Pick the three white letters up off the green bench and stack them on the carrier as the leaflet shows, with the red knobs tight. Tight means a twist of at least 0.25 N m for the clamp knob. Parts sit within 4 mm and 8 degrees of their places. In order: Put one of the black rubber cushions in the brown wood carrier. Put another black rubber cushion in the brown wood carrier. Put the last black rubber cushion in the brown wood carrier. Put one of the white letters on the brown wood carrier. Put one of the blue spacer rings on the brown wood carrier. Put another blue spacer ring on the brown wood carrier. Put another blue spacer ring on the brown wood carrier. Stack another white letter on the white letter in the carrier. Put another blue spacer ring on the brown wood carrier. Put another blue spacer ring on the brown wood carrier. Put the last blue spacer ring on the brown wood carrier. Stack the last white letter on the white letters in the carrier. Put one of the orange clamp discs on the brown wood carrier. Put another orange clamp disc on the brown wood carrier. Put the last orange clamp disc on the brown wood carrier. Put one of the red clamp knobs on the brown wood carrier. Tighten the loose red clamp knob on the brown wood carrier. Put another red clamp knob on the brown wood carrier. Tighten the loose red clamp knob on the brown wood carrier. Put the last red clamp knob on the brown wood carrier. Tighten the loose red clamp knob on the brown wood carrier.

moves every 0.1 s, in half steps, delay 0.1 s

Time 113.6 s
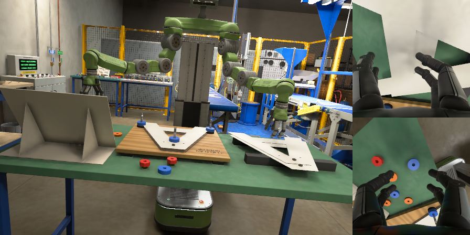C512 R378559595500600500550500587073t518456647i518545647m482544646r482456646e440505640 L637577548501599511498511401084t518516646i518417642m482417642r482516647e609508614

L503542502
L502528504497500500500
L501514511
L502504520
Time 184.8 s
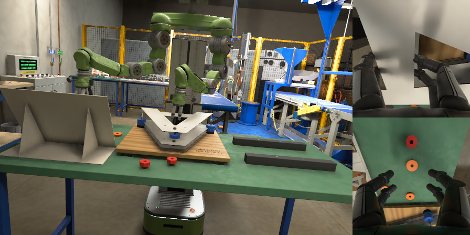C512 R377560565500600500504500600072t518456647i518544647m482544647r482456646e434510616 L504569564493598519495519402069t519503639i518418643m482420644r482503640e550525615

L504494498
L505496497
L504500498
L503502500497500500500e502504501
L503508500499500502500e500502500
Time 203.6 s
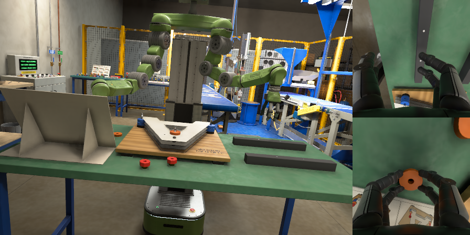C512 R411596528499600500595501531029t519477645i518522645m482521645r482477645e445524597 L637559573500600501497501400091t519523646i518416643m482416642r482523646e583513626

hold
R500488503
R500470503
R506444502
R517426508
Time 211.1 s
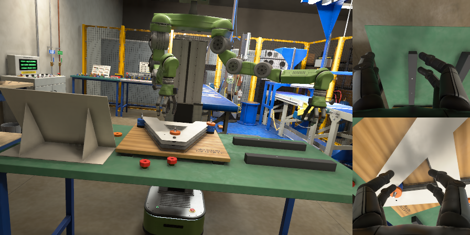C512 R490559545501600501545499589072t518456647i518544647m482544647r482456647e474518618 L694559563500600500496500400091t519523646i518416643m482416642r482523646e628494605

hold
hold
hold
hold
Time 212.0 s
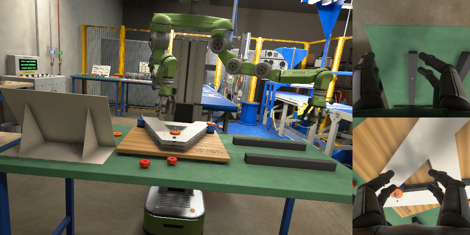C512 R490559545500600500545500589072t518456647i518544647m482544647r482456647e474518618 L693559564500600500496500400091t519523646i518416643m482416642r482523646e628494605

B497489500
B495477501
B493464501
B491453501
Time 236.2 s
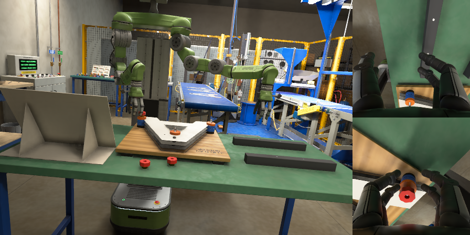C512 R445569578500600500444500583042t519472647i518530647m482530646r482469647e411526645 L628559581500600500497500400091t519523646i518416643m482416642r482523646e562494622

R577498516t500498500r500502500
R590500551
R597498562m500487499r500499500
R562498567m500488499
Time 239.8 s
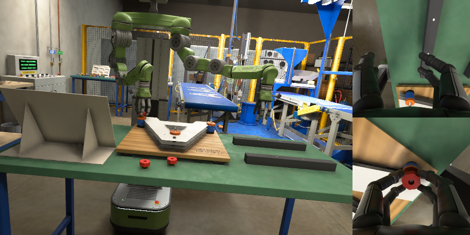C512 R455569586500600499444500583027t519478646i518521647m482519647r482480647e412527648 L628559581500600500497500400091t519523646i518416643m482416642r482523646e562494622

Rt500503499i500494498m500495498r500504498
Rt500508497i500487495m500488495r500511495
Rt500513495i500480492m500480492r500517493
Rt500511496i500482494m500483494r500516494
R499498502500518500500t500511496i500481493m500483493r500517493
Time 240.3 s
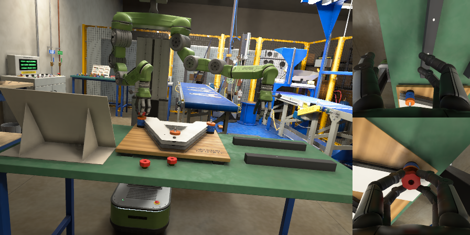C512 R455570586500600499445500583021t519481646i518518646m482516646r482482646e412527648 L628559581500600500497500400091t519523646i518416643m482416642r482523646e562494622

R499498502500546500500i500481493m500483493r500519493
R499496502500562500500
R499496502500568500500t499509497i500485494m500486494r500515494
R499498502500570500500t499510496i500484493m500484493r500517493
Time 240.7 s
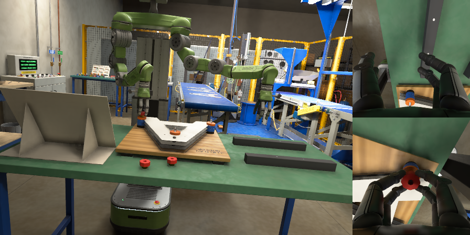C512 R455570586499600500476500597018t519482645i518516646m482515646r482483646e413528647 L628559581500600500497500400091t519523646i518416643m482416642r482523646e562494622

R499498502498570499500
R499496502500570500500e504502495
R499498502500572500500
R497498500500560500500
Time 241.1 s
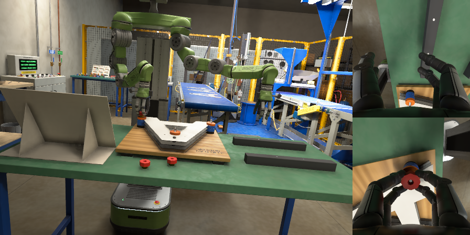C512 R455570586499600500532500595018t519481645i518516645m482514645r482485645e413530646 L628559581500600500497500400091t519523646i518416643m482416642r482523646e562494622

R498496503500542500500
R498498503500530500500
R498498503500528500500
R498496503500528500500
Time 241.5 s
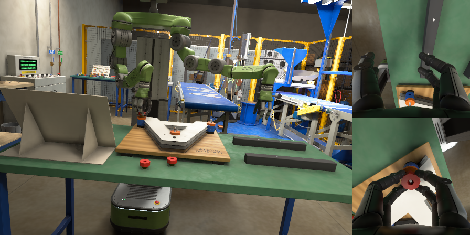C512 R455570586499600500552500586018t519481645i518515645m482515645r482485645e413531646 L629559581500600500497500400091t519523646i518416643m482416642r482523646e562494622

R498498503500528500500
R496498502500528500500t500512496i500486495r500515494
R496498502500528500500
R498498503500528500500
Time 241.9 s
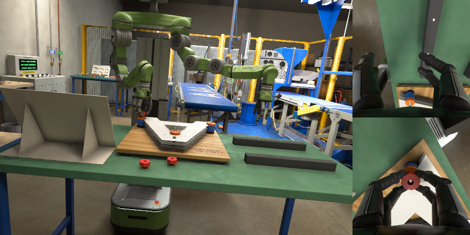C512 R455570585499600500565500576018t519481645i518515645m482515646r482485645e414532646 L629559581500600500497500400091t519523646i518416643m482416642r482523646e562494622

R498498503500528500500
R498498503500528500500
R498498503500530500500
R498498503500530500500
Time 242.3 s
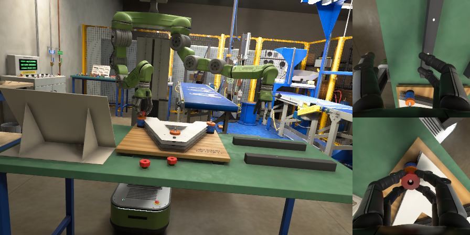C512 R455570585499600501577500564018t519481646i518515645m482515646r482485645e414532646 L628559581500600500497500400091t519523646i518416643m482416642r482523646e562494622

R498498503500530500500
R498498503500498500500
hold
hold
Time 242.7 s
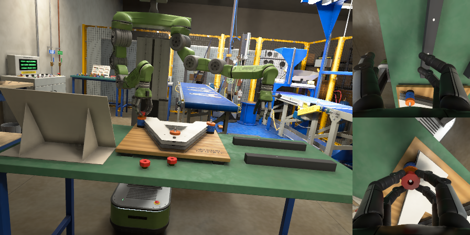C512 R455570585499600501579500561018t519481646i518515646m482515646r482484645e414532645 L628559581500600500497500400091t519523646i518416643m482416642r482523646e562494622

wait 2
R498500503t499509496i500488495m500487495r500513495
Rt500504499i500495499m500495499r500505499
Rt500499500i500501500m500501500r500499500
R498496503t500499500m500501500r500499500
R498486503500502500500t500498500i500502500m500502500r500498500
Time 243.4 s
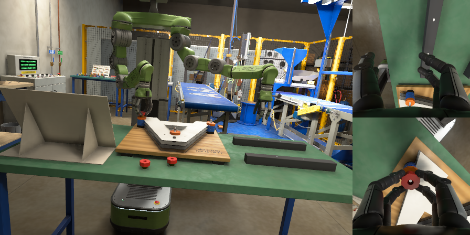C512 R455570585499600501580500560020t519480646i518516646m482516646r482484646e414532645 L628559581500600500497500400091t519523646i518416643m482416642r482523646e562494622

R496474502500500500500t500498500i500502500m500502500r500498500
R488458496498492499500t500495500i500506500m500506500r500495500
R477454487498482499500t500489500i500514500m500514500r500488500
R454466471500460500500t499485500i500518500m500518500r500483500
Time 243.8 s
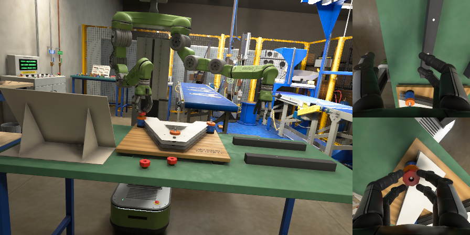C512 R454565585499600501578500562027t519477646i518520646m482519646r482480646e414529645 L628559581500600500497500400091t519523646i518416643m482416642r482523646e562494622

R432482454500440500500t499486500i500516500m500517500r500484500
R418492442500428500500t499492500
R412492437500422500500
R409492438498418499500
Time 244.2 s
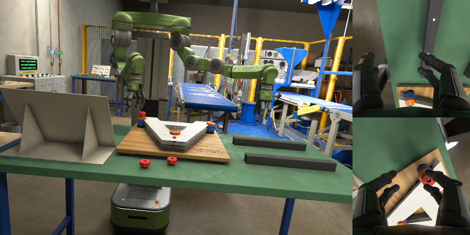C512 R442560576500600501548499588061t518461646i518538646m482538646r482463646e412523642 L628559581500600500497500400091t519523646i518416643m482416642r482523646e562494622

R411492439497420500500
R417494444497426500500
R425494450497436500500
R445498464497456500500
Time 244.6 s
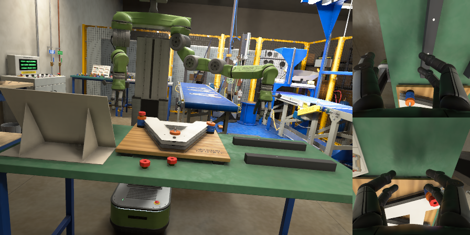C512 R423559562501600501491499600063t518460646i518539646m482540646r482461646e408517634 L628559581500600500497500400091t519523646i518416643m482416642r482523646e562494622

R466504478499476502500
R483504492499490502500
hold
hold
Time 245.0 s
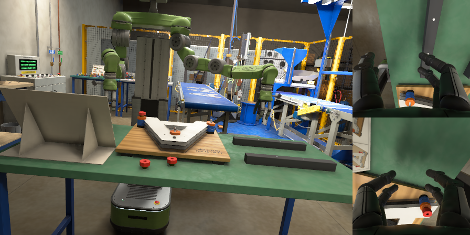C512 R415559556500600501469499595063t518460646i518539646m482540646r482461646e406515630 L628559581500600500497500400091t519523646i518416643m482416642r482523646e562494622

hold
hold
hold
R497500500
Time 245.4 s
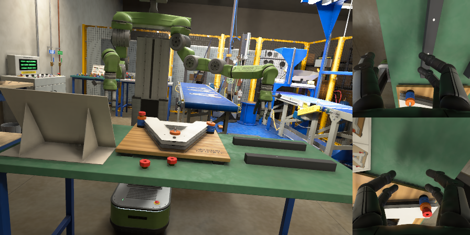C512 R415559556500600500469500595063t518460646i518539646m482540646r482461646e406515630 L628559581500600500497500400091t519523646i518416643m482416642r482523646e562494622

hold
R497498500
hold
hold
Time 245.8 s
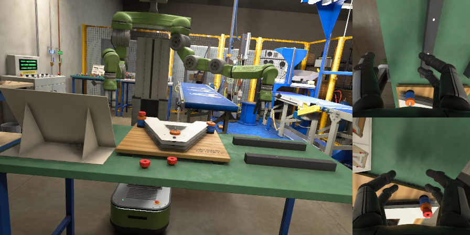C512 R415559555500600500469500595063t518460646i518539646m482540646r482461646e406515630 L628559581500600500497500400091t519523646i518416643m482416642r482523646e562494622

hold
B502500503
B508501513
B516502528
B524502542
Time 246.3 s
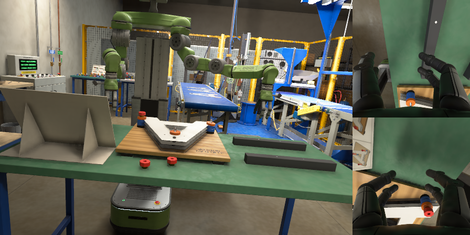C512 R418559553500600500467500594063t518460646i518539646m482540646r482461646e407515628 L631559584500600499500499400091t519523646i518416643m482416642r482523646e563494622

B531503553
B537505562
B541505568
B543505573
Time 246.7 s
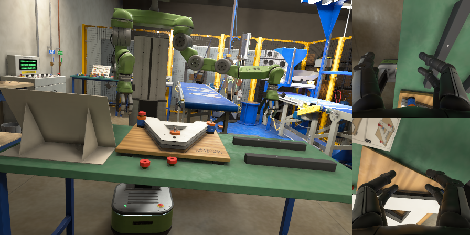C512 R442559534500600500452500587063t518460646i518539646m482540646r482461646e417515609 L646559601500600500516500401091t519523646i518416643m482416642r482523646e573494627

B543506574
B540506570
B537505564
B532504555
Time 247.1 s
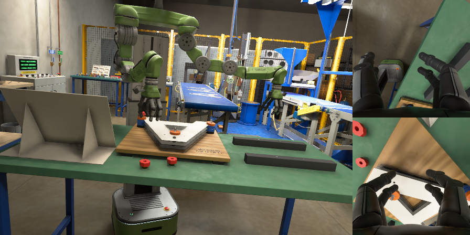C512 R476559517500600500434500575063t518460646i518539646m482540646r482461646e436515585 L662559626500600500537500407091t519523646i518416643m482416642r482523646e584494636

B526503545
B518502532
B510501516
hold
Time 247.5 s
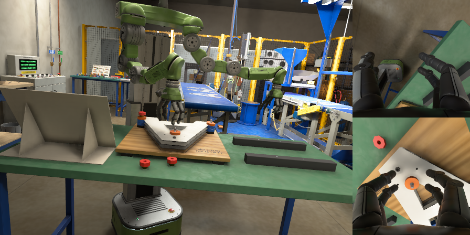C512 R497559511500600500425500566063t518460646i518539646m482540646r482461646e450515572 L668560641500600499548500412091t519523646i518416643m482416642r482523646e590494643

hold
hold
hold
hold
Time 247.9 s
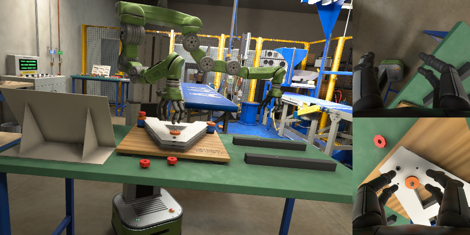C512 R496559511500600500425500566063t518460646i518539646m482540646r482461646e451515571 L667559642500600499548499412091t519523646i518416643m482416642r482523646e590494643

hold
hold
hold
hold
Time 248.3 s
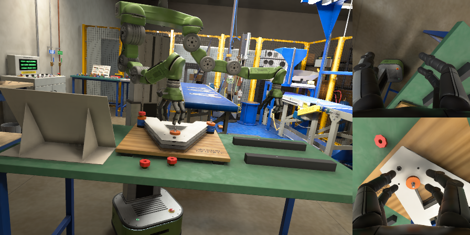C512 R497559511500600500425500566063t518460646i518539646m482540646r482461646e452515571 L668559641500600500548500412091t519523646i518416643m482416642r482523646e590494643

R491500493
R487504477
R478508454
R468512434
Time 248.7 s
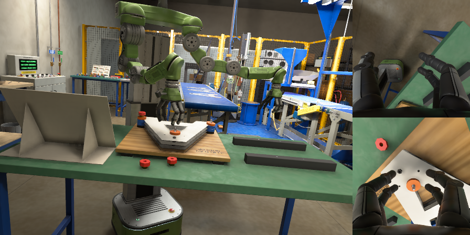C512 R495560508500600500425500566063t518460646i518539646m482540646r482461646e452515570 L668559642500600499548500412091t519523646i518416643m482416642r482523646e590494643

R462516419
R457520412
R454524410
R453528411
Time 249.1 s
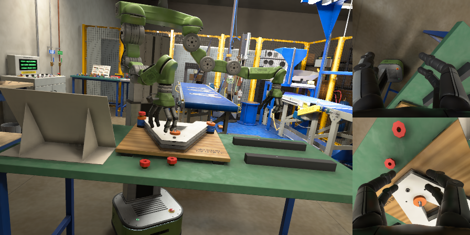C512 R488564489500600501425499566063t518460646i518539646m482540646r482461646e453514559 L668559641500600500548500412091t519523646i518416643m482416642r482523646e590494643

R455536415
R457544422
R461550433 L497498500
R468552447
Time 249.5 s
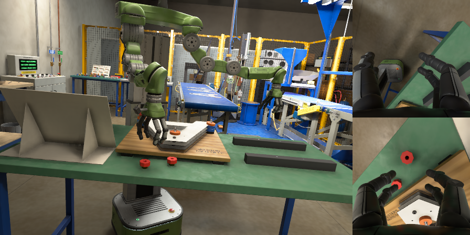C512 R479573472500600502425499566063t518460646i518539646m482540646r482461646e452511545 L668559642500600500548500412091t519523646i518416643m482416642r482523646e590494643

R479542468
R487528487
R494516498
hold
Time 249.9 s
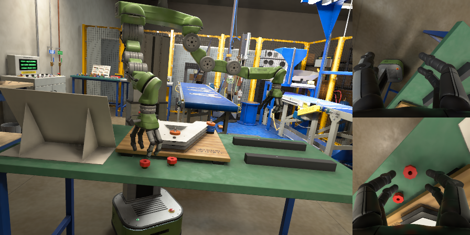C512 R475581465500600501425499566063t518460646i518539646m482540646r482461646e451511538 L668559641500600500548500412091t519523646i518416643m482416642r482523646e590494643

hold
hold
R499510502t500503500i500497500m500497500r500503500
R500522500t500508500i500492500m500492500r500508500
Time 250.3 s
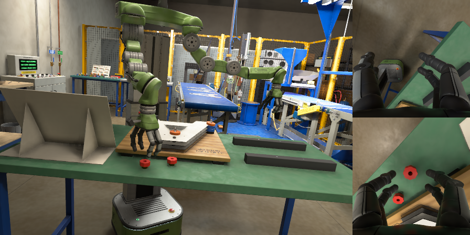C512 R476581465500600500425500566063t518460646i518539646m482540646r482461646e451511538 L668559642500600499548500412091t519523646i518416643m482416642r482523646e590494643

R500536500t500512500i500488500m500488500r500512500
R499546502t500512500i500488500m500488500r500512500
R499540502t500511500i500488500m500488500r500512500
R496528502t500511500i500488500m500488500r500512500
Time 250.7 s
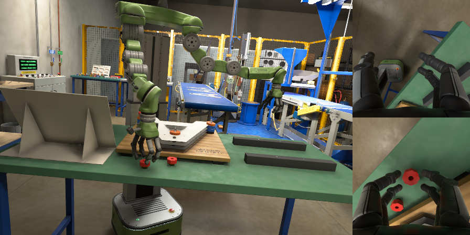C512 R476590465500600501425499566038t518473646i518527647m482528646r482472646e452512537 L668559641500600500548500412091t519523646i518416643m482416642r482523646e590494643

R496512502t500511500i500488500m500489500r500512500
Rt500501499i500497499m500498499r500503499
Rt500505498i500492497m500492497r500508497
Rt500509496i500485494m500485494r500515494
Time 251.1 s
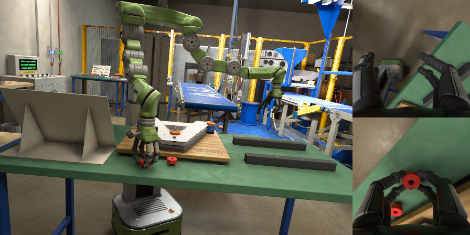C512 R476593465500600500425500566022t518481646i518519647m482520646r482481647e452513537 L668559641500600500548500412091t519523646i518416643m482416642r482523646e590494643

Rt500513495i500482493m500482493r500518493
Rt500511496
Rm500485494
hold
Rm500486495
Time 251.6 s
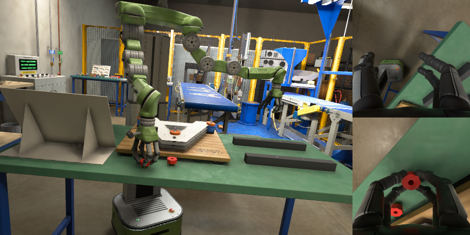C512 R476593465500600500425500566016t519484645i518516646m482516645r482483646e452513537 L668559641500600500548500412091t519523646i518416643m482416642r482523646e590494643

hold
hold
hold
R499488502
R499472502500498500500
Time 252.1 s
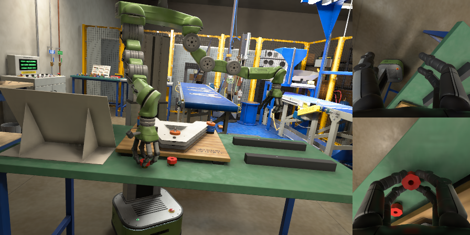C512 R476593465500600500425500566015t519485645i518516646m482516645r482483646e452513537 L668559641500600500548500412091t519523646i518416643m482416642r482523646e590494643

R499448504500494500500
R503430512500486500500
R514422534500470500500
R524422553501456498500
